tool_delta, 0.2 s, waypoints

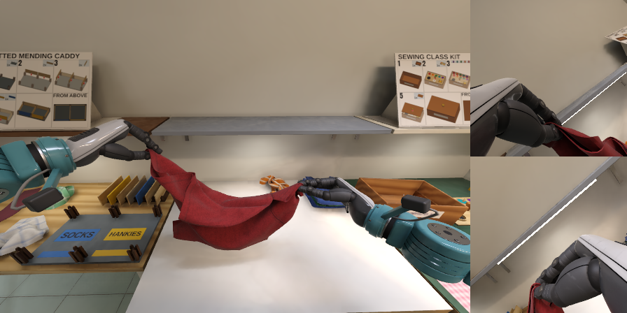R 173 252 317, -94 10 33, 33 1 94, 0, tips 16 39 125, 21 50 126, 5 46 125. L -189 159 327, 47 67 58, -27 74 -62, 0, tips 16 -41 125, 22 -53 126, 3 -47 125. Base. Head 0 28. Camera 1367, 0 46 89, 100 0 0

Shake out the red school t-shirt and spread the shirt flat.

R474497510502504499501t504533484i497478489m500490494 L510485491500502500500t503467484i497523489m501511494 B500500500
